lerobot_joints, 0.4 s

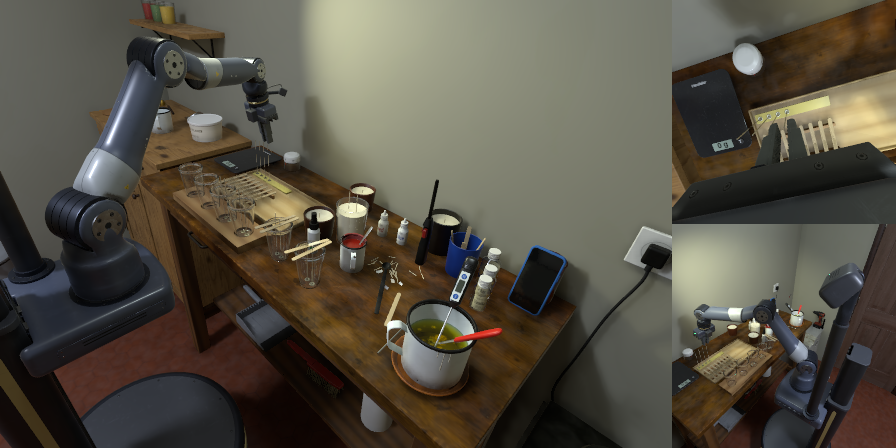R joints -20 48 48 -4 73 21, 652 197 168, 20 0 -98, 0 -100 0, 12. Torso joints 532. Base. Camera -57 -816 618, 61 58 -54, 71 -70 4
{"j1.pos": -19.7, "j2.pos": 48.0, "j3.pos": 48.0, "j4.pos": -4.1, "j5.pos": 73.3, "j6.pos": 20.8, "grip.pos": 11, "t1.pos": 531.8, "forward.pos": 0.0, "left.pos": 0.0, "turn_left.pos": 0.0}

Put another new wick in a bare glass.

{"j1.pos": -19.7, "j2.pos": 49.0, "j3.pos": 50.1, "j4.pos": -4.2, "j5.pos": 70.3, "j6.pos": 21.0, "grip.pos": 11, "t1.pos": 531.8, "forward.pos": 0.0, "left.pos": 0.0, "turn_left.pos": 0.0}
